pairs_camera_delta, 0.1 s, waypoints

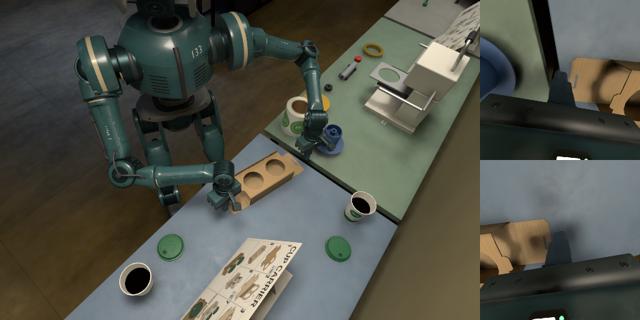R -54 169 1013, -3 63 77, -74 50 -44, 0. L 273 -15 1160, 1 61 79, -88 38 -27, 0. Base. Camera 1769, 6 -55 -83

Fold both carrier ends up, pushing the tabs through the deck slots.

R: position x=+0 y=+3 z=+4 rotation rx=-0.1 ry=+0.0 rz=-0.1 | L: position x=+0 y=+3 z=+3 rotation rx=+1.1 ry=-0.5 rz=-0.1 grip=+1 | base forward=+0 left=+0 turn_left=+0.0
